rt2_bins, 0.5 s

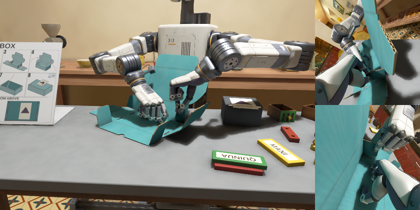R 553 92 -1, 1 -1 -100, 21 98 -1, 29, tips 16 16 107, 16 78 108, 6 43 74, -10 41 66, -21 39 59. L 539 182 62, 14 -14 -98, 4 99 -14, 0, tips 10 -37 125, 18 -49 125, 6 -45 62, -10 -43 56, -22 -42 51. Base. Camera 1151 445 287, -83 -46 -31, -49 87 1

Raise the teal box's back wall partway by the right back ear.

0 128 128 128 128 128 128 153 128 128 128 128 130 127 128 128 128 128 128 128 128 128 128 98 132 138 129 124 128 255 128 128 128 128 128 128 128 128 128 128 128 128 128 128 128 128 128 128
